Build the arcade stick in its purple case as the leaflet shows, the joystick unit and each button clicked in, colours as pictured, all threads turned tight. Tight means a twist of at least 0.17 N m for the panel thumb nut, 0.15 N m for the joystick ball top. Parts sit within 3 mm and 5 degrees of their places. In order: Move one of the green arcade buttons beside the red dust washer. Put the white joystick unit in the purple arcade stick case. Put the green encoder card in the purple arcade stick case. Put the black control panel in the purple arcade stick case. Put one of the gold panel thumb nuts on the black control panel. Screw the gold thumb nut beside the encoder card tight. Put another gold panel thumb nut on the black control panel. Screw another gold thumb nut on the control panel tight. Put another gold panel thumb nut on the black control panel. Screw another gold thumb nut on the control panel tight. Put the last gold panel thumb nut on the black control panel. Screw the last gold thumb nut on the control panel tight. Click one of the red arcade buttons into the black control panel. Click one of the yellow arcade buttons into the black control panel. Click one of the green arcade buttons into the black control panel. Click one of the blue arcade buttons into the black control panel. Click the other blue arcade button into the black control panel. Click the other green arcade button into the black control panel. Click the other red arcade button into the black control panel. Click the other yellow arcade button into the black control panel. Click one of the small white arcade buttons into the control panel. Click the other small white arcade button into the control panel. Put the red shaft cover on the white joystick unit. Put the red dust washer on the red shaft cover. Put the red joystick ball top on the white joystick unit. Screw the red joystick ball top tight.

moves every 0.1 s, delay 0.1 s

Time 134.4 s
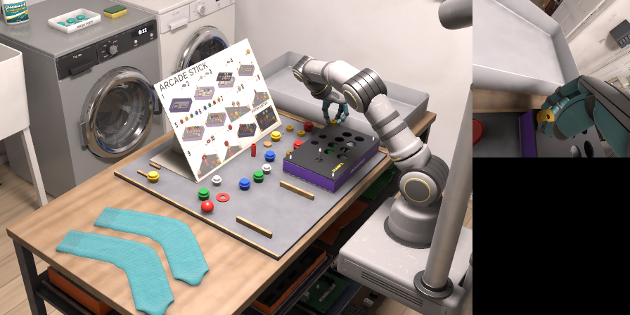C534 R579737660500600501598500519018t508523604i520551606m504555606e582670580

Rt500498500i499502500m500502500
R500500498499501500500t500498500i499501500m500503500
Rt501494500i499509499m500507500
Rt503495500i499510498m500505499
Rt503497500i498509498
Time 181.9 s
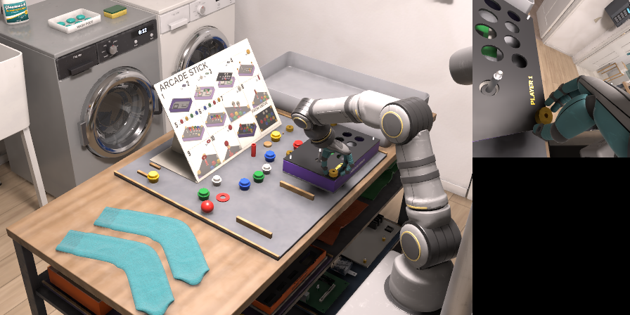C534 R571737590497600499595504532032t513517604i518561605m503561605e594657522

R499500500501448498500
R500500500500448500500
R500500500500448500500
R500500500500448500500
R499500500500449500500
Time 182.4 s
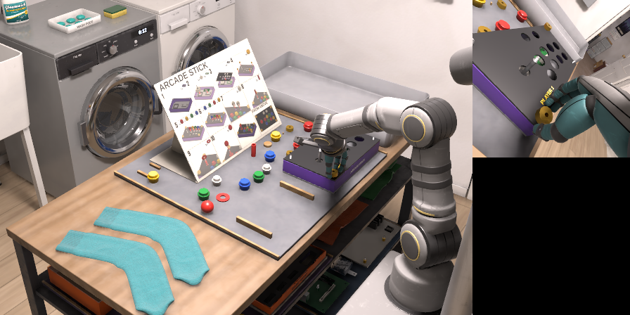C534 R571737590500600500543500590032t513517604i518561605m503561605e602651508

R499499501500454501500
R499499501500460501500
R500499501500465501500
R500500501500468500500
R500500501500469500500
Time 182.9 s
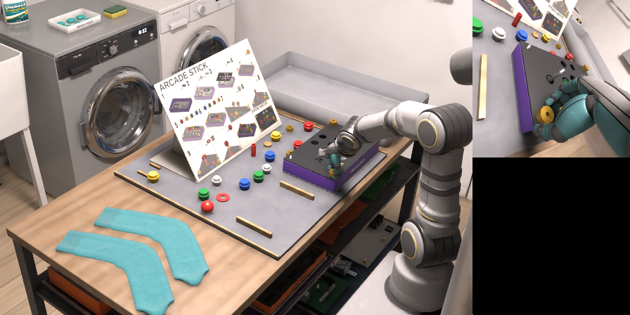C534 R571737590500600499475500597032t513517604i518561605m503561605e606650503

R500500501500470500500
R499500501500468500500
R499499501500463500500
R498499501501456500500
R498499501501451501500
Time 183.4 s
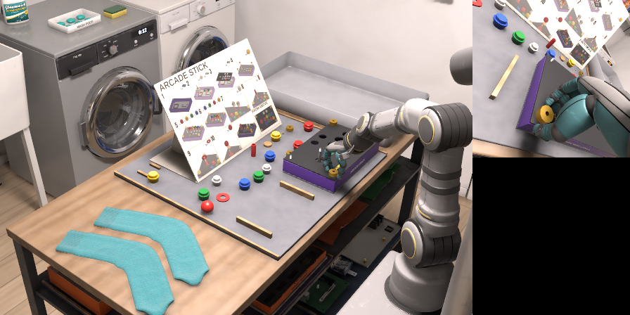C534 R571737590501600499435501576032t513517604i518561605m503561605e606651507

R499499501501448501500
R500500500500447501500e504511538
R500500500500447500500
R500500500500447500500
R500500500500450500500t500504500i500498500m501497500
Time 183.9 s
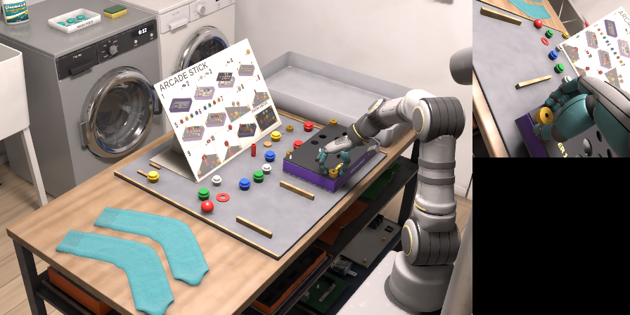C534 R571737590500600501400500508032t513517604i518561605m503561605e607656523

R500501500499466500500t500506500i500496500m501495500
R500501500499483500500
Rt500505500i500496500m500495500
Rt500504500i500496500m500495500
Rt500499500i500496500m500495500
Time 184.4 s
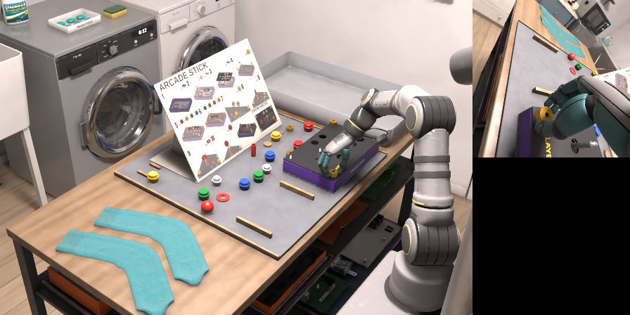C534 R571737590500600500405500469022t513522605i518557605m504556605e607660530

Ri500496500m499500500
Rt500505499i500499500m500499500
Rt501514496i500495498m500497498
Rt502520494i500491497m500494498
R500499500500502500500t501515496i500493498m500495498
R499499500500514500500i499493498
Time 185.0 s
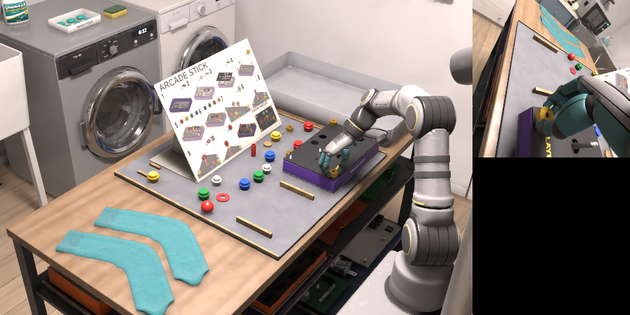C534 R571737590500600500404500470017t513524604i518554605m503554605e607660530

R499499500500527500500
R499499500500536500500
R499499500500539500500
R499499501500540500500
R499499501500540500500t502515496i500492498m501495498
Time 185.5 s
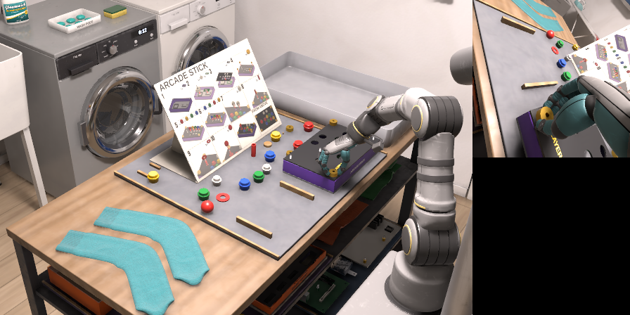C534 R571737590500600500402500519017t513524604i518554605m503554605e607654519

R500499501500540500500
R500499501500540500500t502517495i499491497m501494498
R500499501500539499500t502518494i499490497
R500500500500539499500
R500500501500537499500
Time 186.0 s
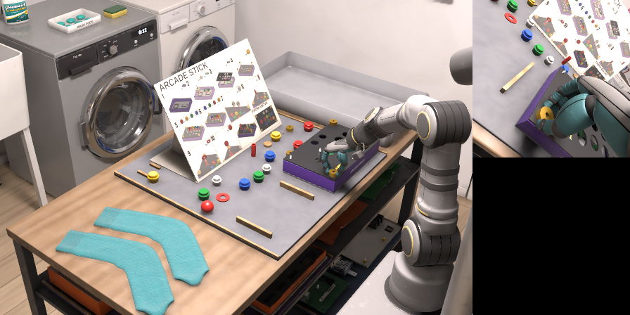C534 R571737590501600500430501572017t513525604i518554605m504554605e607651507

R500500501500535500500
R500500501500532500500
R500500501500531501500
R500500500500530500500
R500500501500533500500
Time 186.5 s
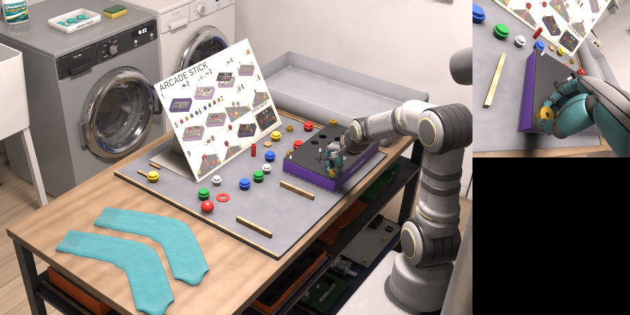C534 R570737590500600499477501597017t512525604i518555605m504554605e606650503

R500500501500536500500t503518494i499489496m500492497
R501499501501540500500i499488496
R501499501501541500500t504519494
R501499501501541499500t505519494
R501499501500540500500t505517494i498490496m500493497
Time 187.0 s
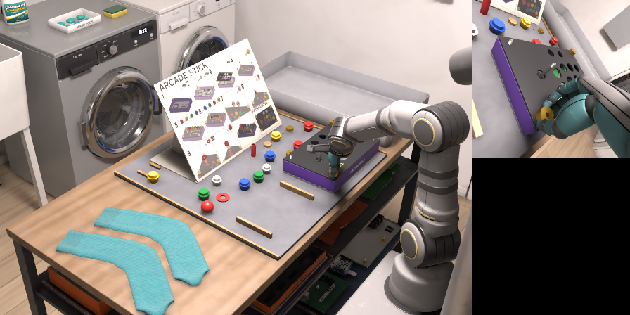C534 R570737590500600500529500596016t511525604i519554605m503553605e603651507

R501499501500529500500
R500499501500516500500t507519493i498489496
hold
Rt508520493
hold
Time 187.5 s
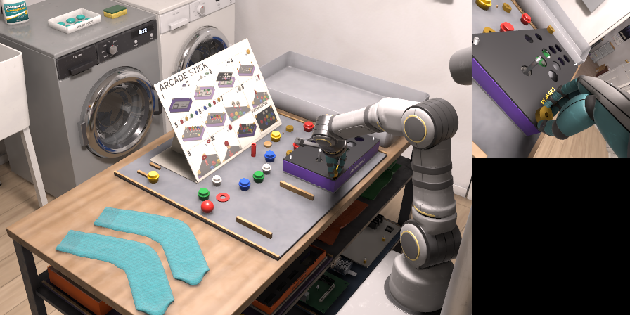C534 R571737590500600500553500585016t510525604i518554605m503552605e601652511

R501499501500501500500
R501499501500507500500
R501499501500516500500
R500499501500523500500t509520493
R500499501500526500500
R500499501500526500500
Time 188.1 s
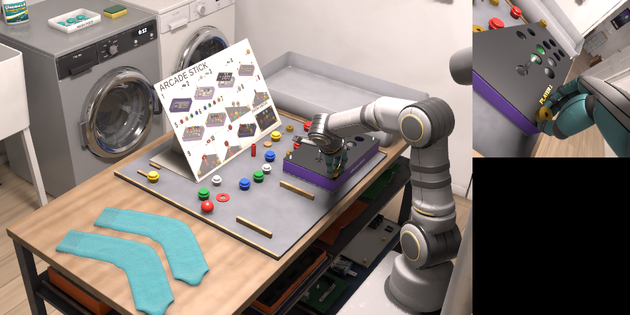C534 R571737590500600500568500574016t510525604i518554605m503552605e598654515

R500499501500526500500
R500499501500526500500t511520492e493509519
R500499501500526500500
R501499501500527500500
R500499501500526500500
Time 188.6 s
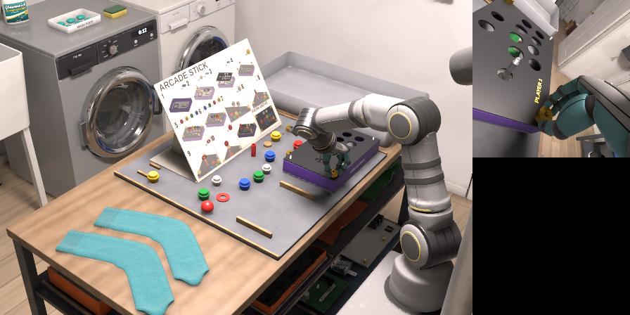C534 R571737590500600500590500543016t509525604i518554604m503552605e594658523

R500499501500520500500
Rt514520493i498488496m500497499
hold
hold
Rt509512497i499493498m500498499
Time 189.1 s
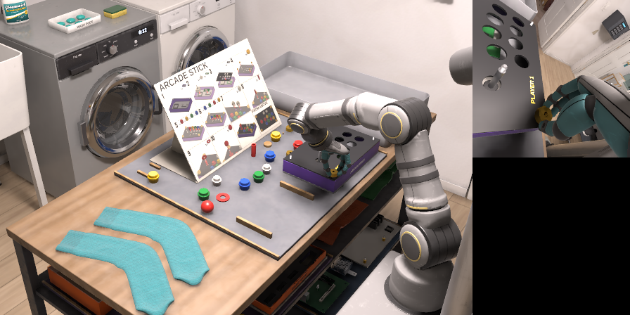C534 R571737590500600500597500523015t508525604i518554605m503551604e593660526

Rt502502500i500499500m500499500
Rt500499500i500501500m500501500
Rt501499500i500502500m500502500
R500500501t501498500i500502500m500503500
Rt501498500i500502500m500503500
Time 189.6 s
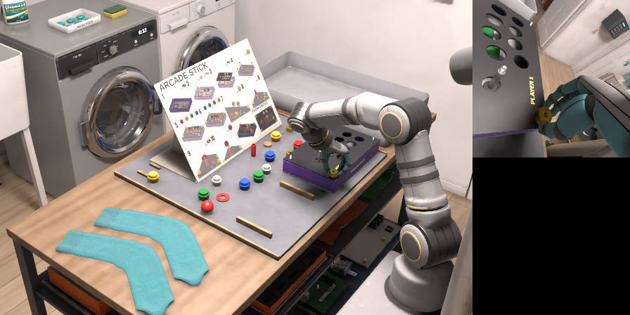C534 R571737590500600500597500522021t507522604i518557605m503554605e593660526

Rt503494500i500506500m500508500
Rt505493500m501507500
Rt505495500i499503500
Rt503498500
Rt501501500
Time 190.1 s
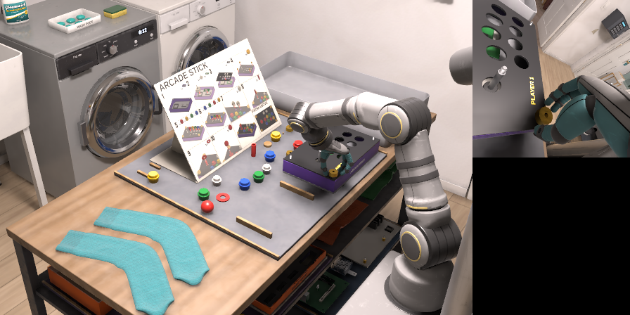C534 R571737590500600500597500522032t512516604i518561605m503561605e592660526

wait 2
R500494500
R500488500
R500478500
R500470501
R500465501
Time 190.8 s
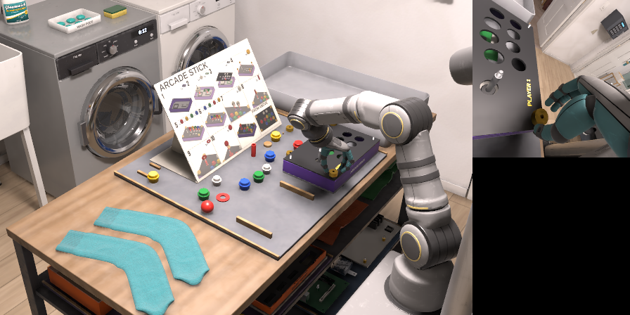C534 R571731590500600500597500522032t512517604i518561605m504561605e593659524

R500465500
R500470500
R500477500
R500487501
hold
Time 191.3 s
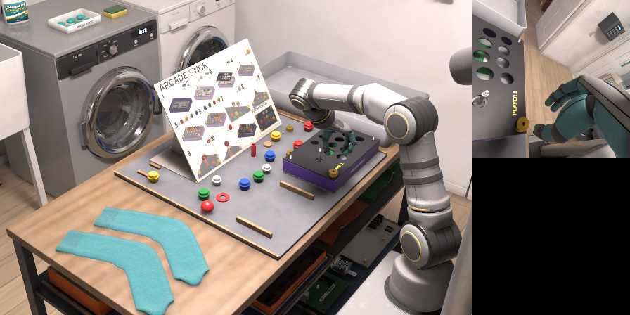C534 R571719590500600500597500522032t512517604i518561605m504561605e594657522

hold
R500500500
hold
B501500500
B509497500
B524494501
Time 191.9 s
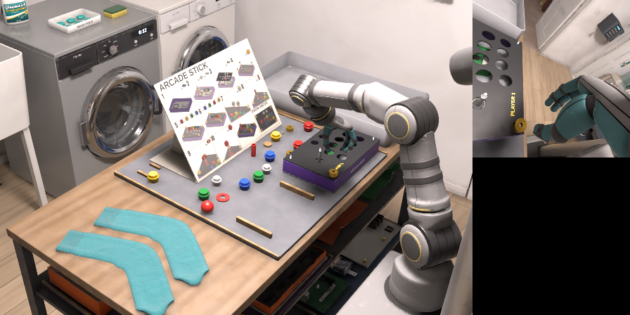C534 R571718590500600500597500522032t512517604i518561605m504561605e594657522

B539489502
B549487503
B550487503
B543489503
B529492502
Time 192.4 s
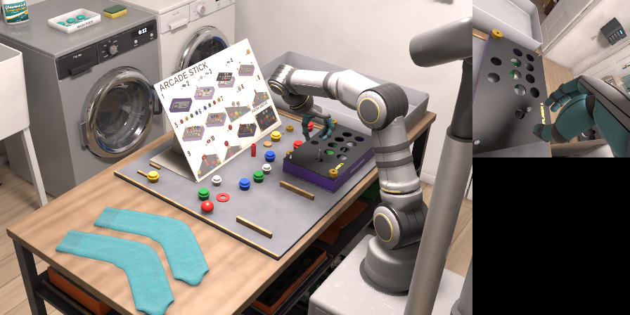C534 R554718610500600500597500523032t512517604i518561605m504561605e580657540

hold
hold
hold
hold
hold
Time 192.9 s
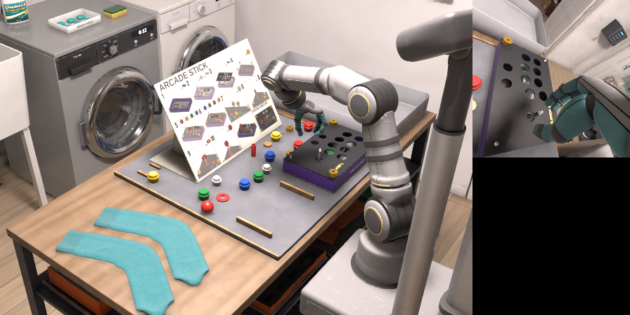C534 R554718610500600500597500523032t512517604i518561605m504561605e578657542

hold
hold
R508496506500484500500t500498500i500502500m500502500
R516492512500469500500
R522489516500457500500
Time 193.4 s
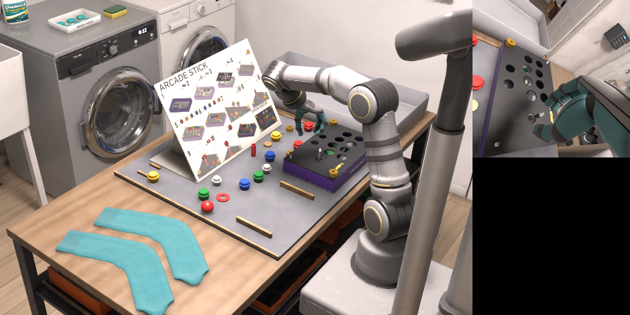C534 R556717612500600500592500538034t512516604i518562605m503563605e580655539

R523488517500455500500
R521489518500454500500
R521489520500454500500
R519490521500454500500
R517491524500454500500
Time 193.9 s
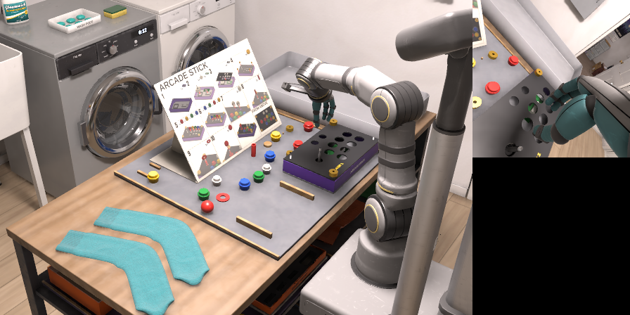C534 R565713620500600499546501589035t512515604i518563605m503563605e589651526

R512495526501454500500
R507499527501454500500
R498506525501454500500
R491512522500453500500
R484518516500453500500
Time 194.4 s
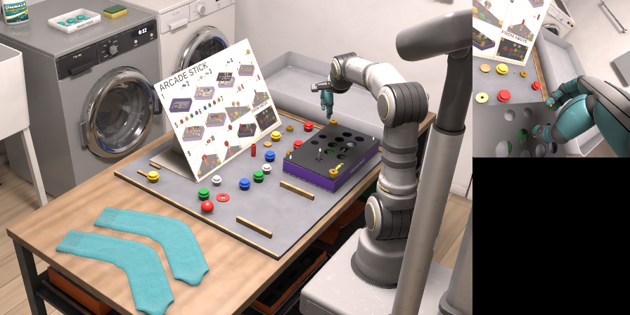C534 R567713631500600500478501598035t512515604i518563605m503563605e590651531

R480521510500453500500
R478522505500453501500
R478522503500453501500
R479522501500453501500
R479522500501454501500e511521539
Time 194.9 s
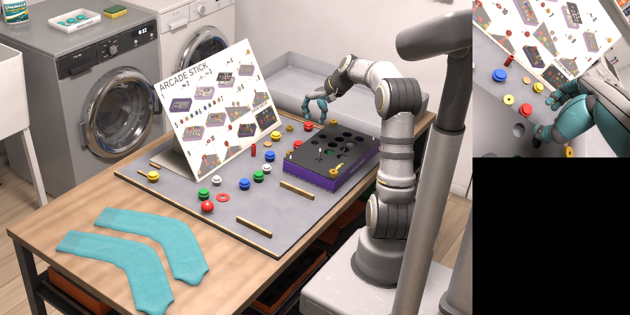C534 R558723634500600499420501559035t512515604i518563605m503563605e593657546

R479522499501454501500
R480522498500454500500
R479523497500454500500
R479523497500454500500
R479523497500454500500
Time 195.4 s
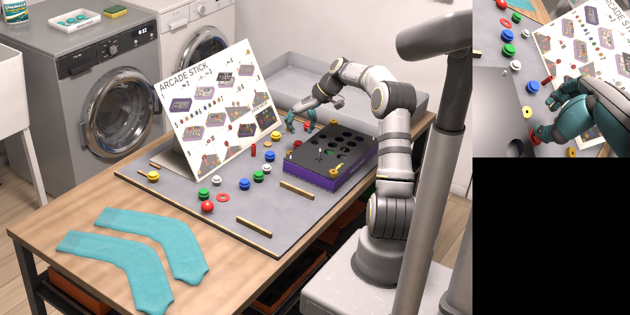C534 R549732633500600500400500493035t512515604i518563605m503563605e594670564

R482521497500457500500
R487515497500470500500
hold
hold
hold
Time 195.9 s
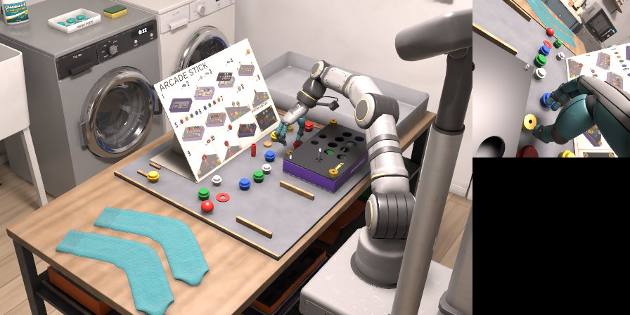C534 R544738632500600500411500454035t512515604i518563605m503563605e589681573

hold
R499504500
R499510500
R499517500
R499520500
R499519500
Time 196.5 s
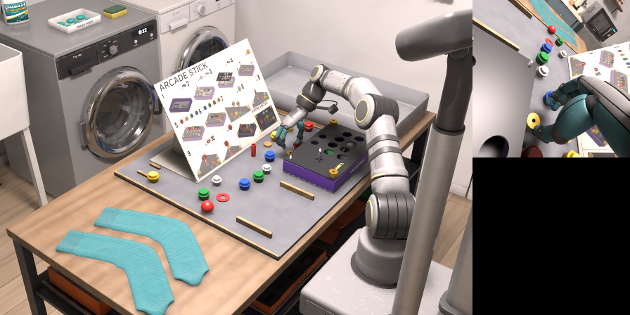C534 R544744632500600500411500454035t512515604i518563605m503563605e590683573

R499516500
R499513500
R500512500
hold
hold
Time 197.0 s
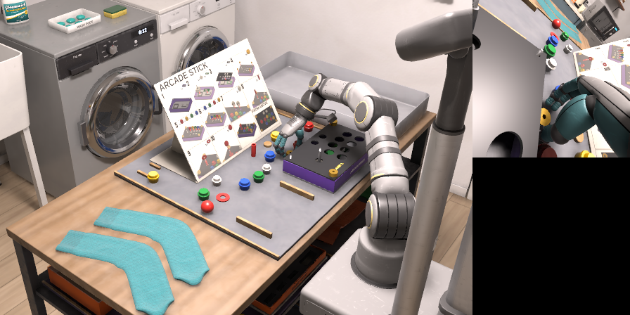C534 R544749632500600500411500454035t512515604i518563605m503563605e590684574

R500500500
Rt500502500i500498500m500498500
Rt500505500i500496500m500496500
hold
Ri500496500m500496500
Rt500503500i500496500m500496500
Ri500496500m500496500
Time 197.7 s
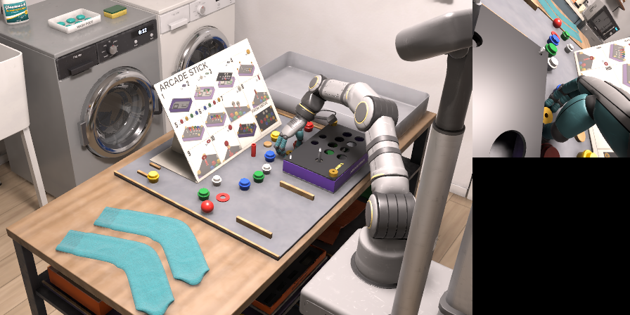C534 R544749632500600500411500454027t512520604i518559605m504559605e590684574

Rt500503500i500496500m500496500
Rt500503500i500496500m500496500
Rt500501500i500496500m500496500
Rt500498500i500501500m500496500
Rt501500500i500499500m500501500
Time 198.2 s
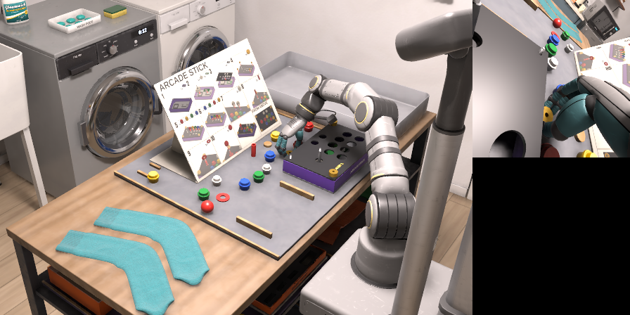C534 R544749632500600500411500454021t512520604i518554605m504553605e590684574

Rt501507499i500497499m500501500
Rt501512497i500493498m500499499
Rt500508499i500495499
Ri500494498
Rt501508498m500497499
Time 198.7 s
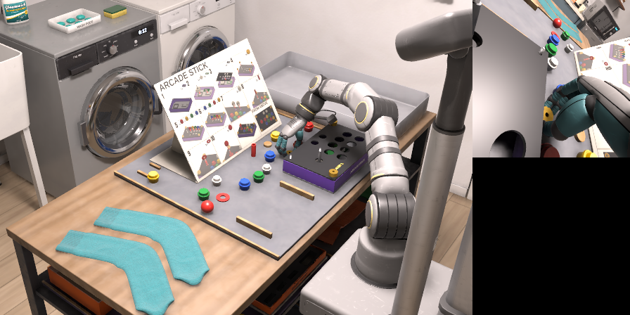C534 R544749632500600500411500454019t512522604i518554605m503554605e590684574

hold
Rt501510498i499494499
Rt501509498m500497499
hold
R500497500
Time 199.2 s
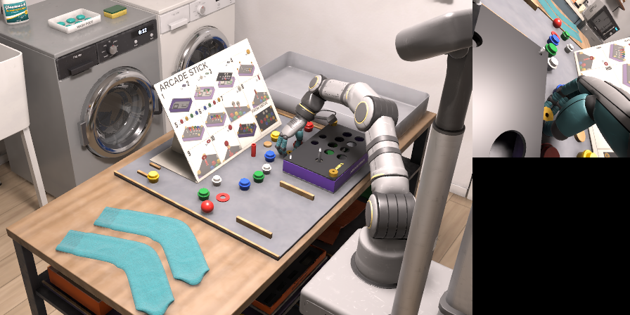C534 R544749632500600500411500454018t513523604i518554605m503553605e590684574

R500483499500498500500
R499466498500496500500
R499451491500493500500
R498447481500490500500
R498456464500488500500
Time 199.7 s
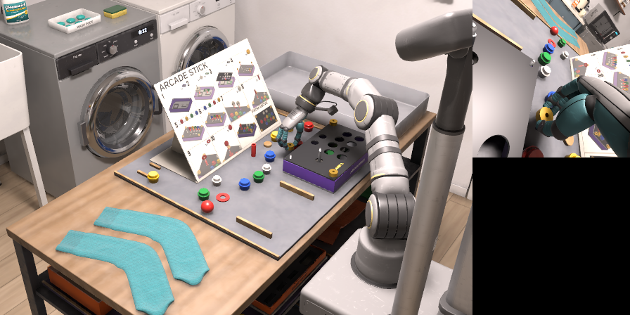C534 R544738630500600500414500449018t513523604i517554606m503553605e589680572

R498472451500488500500t501510497i500492497
R498492450499490500500t501512497i500491497m500496499
R498505459499492500500t501513497
R499509476
R499506490
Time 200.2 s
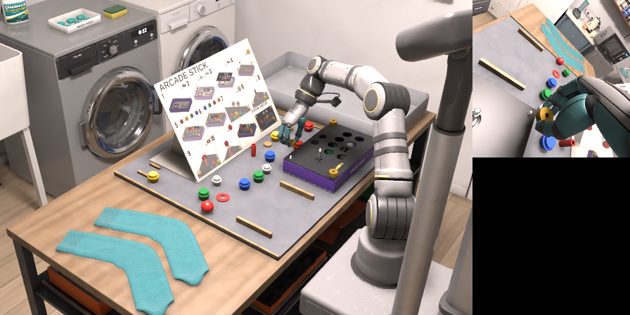C534 R543730612500600500423500436018t512523604i518553605m503553605e592666560

Rt501511497i499493498
Rt501509498i499494498m501497499
hold
hold
R499504501
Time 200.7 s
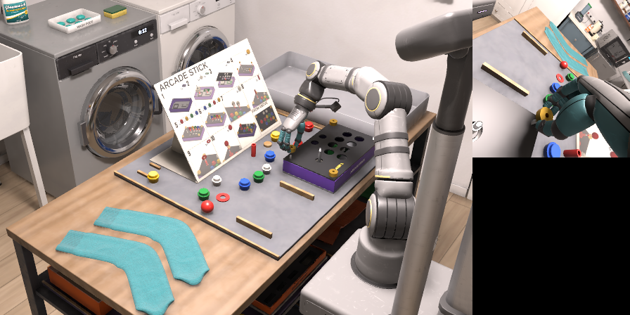C534 R543731610500600500423500436018t512523604i517553605m504553605e592666560

R499509502
R499512502
R499511502
R499510501
R499508501
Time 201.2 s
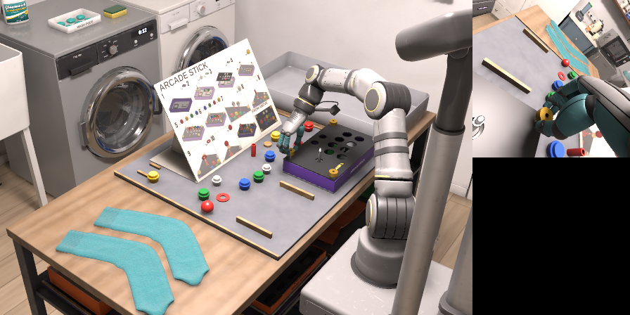C534 R542735611500600500423500436018t512523605i517553605m504553605e591668562

R500506500
hold
Rt500512497i500492498
Rt500513496m500497499
Rt500514496i500491498m500496499
R499501501500502500500
R499501501500514500500t500513496i499491497
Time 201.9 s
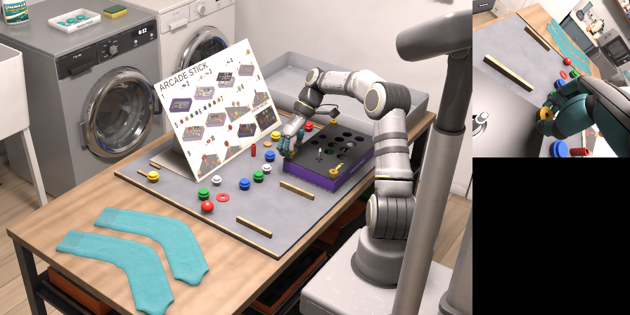C534 R543736611500600500423500436017t513523604i518553605m504553605e592668562

R499502501500527500500
R499501501500537500500
R499501501500540500500
R500501501500541500500
R500501501500542500500
